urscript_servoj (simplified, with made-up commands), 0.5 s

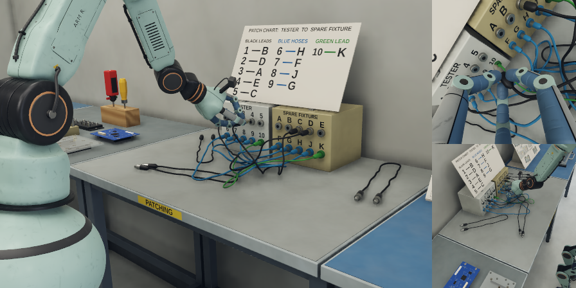R joints -11 21 124 -137 33 -42, 571 24 137, 79 -21 -58, -61 -15 -77, 10, tips 0 -13 146, 13 4 145, -12 4 145. Torso joints 272. Base. Camera -370 -846 415, 67 69 -26, 71 -70 -4
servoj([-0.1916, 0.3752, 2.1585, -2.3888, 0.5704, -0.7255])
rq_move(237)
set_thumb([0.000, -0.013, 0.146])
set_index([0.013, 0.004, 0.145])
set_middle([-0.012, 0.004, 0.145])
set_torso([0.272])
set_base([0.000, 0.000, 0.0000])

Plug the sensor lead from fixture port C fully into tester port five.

servoj([-0.1677, 0.4949, 2.0041, -2.4835, 0.5084, -0.7130])
rq_move(255)
set_index([0.000, 0.003, 0.140])
set_middle([-0.001, 0.002, 0.139])
set_base([0.000, 0.000, -0.0001])
